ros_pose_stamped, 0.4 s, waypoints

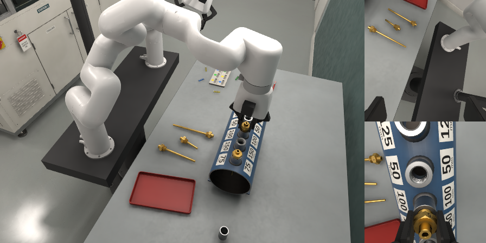R 627 -266 214, 0 0 -100, 98 -19 0, 26. L 346 24 372, -22 -56 -80, -88 -24 41, 89. Camera 594 -856 818, -20 65 -73, 95 30 0
right_pose: {position: {x: 0.6272, y: -0.2656, z: 0.2145}, orientation: {x: 0.772, y: 0.636, z: 0.001, w: 0.001}}
right_gripper: {position: 0.0260}
left_pose: {position: {x: 0.3457, y: 0.0236, z: 0.3717}, orientation: {x: 0.785, y: -0.533, z: 0.072, w: 0.308}}
left_gripper: {position: 0.0890}

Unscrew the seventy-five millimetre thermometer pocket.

right_pose: {position: {x: 0.6273, y: -0.2655, z: 0.2165}, orientation: {x: 0.676, y: 0.737, z: 0.001, w: 0.001}}
right_gripper: {position: 0.0002}
left_pose: {position: {x: 0.3456, y: 0.0236, z: 0.3717}, orientation: {x: 0.785, y: -0.533, z: 0.072, w: 0.308}}
